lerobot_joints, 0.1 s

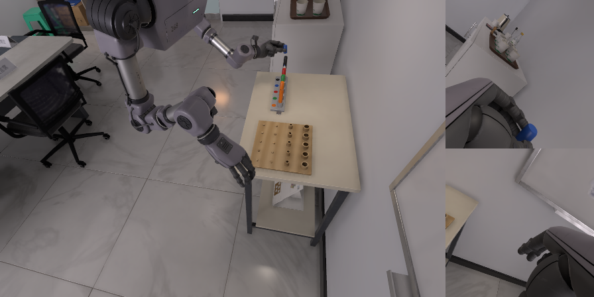R joints -11 4 136 2 -88 3, 380 -280 242, 0 0 -100, 100 0 0, 96, tips 15 -12 123, 26 105 124, 5 106 125, -16 106 122, -40 102 103. L joints -45 22 104 -77 -59 -151, 267 483 215, 94 28 -18, 30 -95 10, 13, tips 14 -32 124, 22 -61 125, 5 -60 125, -12 -43 56, -28 -40 50. Torso joints 553. Base. Camera 606 -638 849, -37 52 -77, 87 48 -10
{"right_j1.pos": -11.0, "right_j2.pos": 3.7, "right_j3.pos": 136.3, "right_j4.pos": 2.3, "right_j5.pos": -88.3, "right_j6.pos": 2.6, "right_grip.pos": 100, "right_thumb_x.pos": 15.0, "right_thumb_y.pos": -12.1, "right_thumb_z.pos": 123.1, "right_index_x.pos": 25.9, "right_index_y.pos": 105.4, "right_index_z.pos": 124.4, "right_middle_x.pos": 5.0, "right_middle_y.pos": 106.3, "right_middle_z.pos": 125.3, "right_ring_x.pos": -16.1, "right_ring_y.pos": 106.2, "right_ring_z.pos": 121.7, "right_little_x.pos": -39.7, "right_little_y.pos": 102.0, "right_little_z.pos": 103.2, "left_j1.pos": -45.4, "left_j2.pos": 22.4, "left_j3.pos": 104.3, "left_j4.pos": -77.3, "left_j5.pos": -59.2, "left_j6.pos": -151.1, "left_grip.pos": 13, "left_thumb_x.pos": 14.5, "left_thumb_y.pos": -32.4, "left_thumb_z.pos": 124.4, "left_index_x.pos": 21.7, "left_index_y.pos": -60.6, "left_index_z.pos": 125.1, "left_middle_x.pos": 5.0, "left_middle_y.pos": -59.9, "left_middle_z.pos": 125.3, "left_ring_x.pos": -11.8, "left_ring_y.pos": -43.0, "left_ring_z.pos": 55.6, "left_little_x.pos": -27.8, "left_little_y.pos": -40.3, "left_little_z.pos": 50.4, "t1.pos": 552.5, "forward.pos": 0.0, "left.pos": 0.0, "turn_left.pos": 0.0}

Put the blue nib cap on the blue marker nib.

{"right_j1.pos": -11.0, "right_j2.pos": 3.6, "right_j3.pos": 136.3, "right_j4.pos": 2.2, "right_j5.pos": -88.3, "right_j6.pos": 2.6, "right_grip.pos": 100, "right_thumb_x.pos": 15.0, "right_thumb_y.pos": -12.0, "right_thumb_z.pos": 123.1, "right_index_x.pos": 25.9, "right_index_y.pos": 105.4, "right_index_z.pos": 124.4, "right_middle_x.pos": 5.0, "right_middle_y.pos": 106.3, "right_middle_z.pos": 125.3, "right_ring_x.pos": -16.1, "right_ring_y.pos": 106.2, "right_ring_z.pos": 121.8, "right_little_x.pos": -39.7, "right_little_y.pos": 102.0, "right_little_z.pos": 103.2, "left_j1.pos": -44.8, "left_j2.pos": 21.2, "left_j3.pos": 99.1, "left_j4.pos": -83.8, "left_j5.pos": -58.2, "left_j6.pos": -150.0, "left_grip.pos": 0, "left_thumb_x.pos": 15.5, "left_thumb_y.pos": -47.4, "left_thumb_z.pos": 119.4, "left_index_x.pos": 21.7, "left_index_y.pos": -53.6, "left_index_z.pos": 123.1, "left_middle_x.pos": 5.0, "left_middle_y.pos": -53.4, "left_middle_z.pos": 122.6, "left_ring_x.pos": -11.7, "left_ring_y.pos": -43.1, "left_ring_z.pos": 55.5, "left_little_x.pos": -27.6, "left_little_y.pos": -40.4, "left_little_z.pos": 50.3, "t1.pos": 552.5, "forward.pos": -0.1, "left.pos": 0.1, "turn_left.pos": 0.0}
